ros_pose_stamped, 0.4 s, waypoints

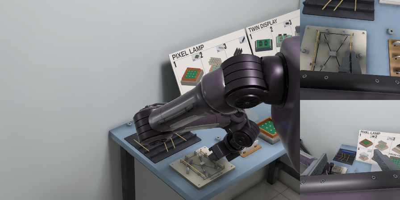R 429 -11 463, 49 79 -37, 85 -53 -2, 110. L 411 207 32, 49 35 -80, 58 -81 0, 2. Base. Camera -803 468 991, 86 -3 -51, -4 -100 0
right_pose: {position: {x: 0.4285, y: -0.0112, z: 0.4630}, orientation: {x: -0.726, y: -0.397, z: -0.488, w: 0.278}}
right_gripper: {position: 0.1100}
left_pose: {position: {x: 0.4114, y: 0.2066, z: 0.0318}, orientation: {x: -0.902, y: -0.290, z: -0.304, w: 0.098}}
left_gripper: {position: 0.0019}
base: {forward: 0.0000, left: 0.0000, turn_left: 0.000}

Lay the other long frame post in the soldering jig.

right_pose: {position: {x: 0.4296, y: -0.0106, z: 0.4629}, orientation: {x: -0.726, y: -0.397, z: -0.489, w: 0.278}}
left_pose: {position: {x: 0.4115, y: 0.2066, z: 0.0312}, orientation: {x: -0.902, y: -0.290, z: -0.304, w: 0.095}}
left_gripper: {position: 0.0169}
base: {forward: 0.0001, left: -0.0002, turn_left: 0.000}
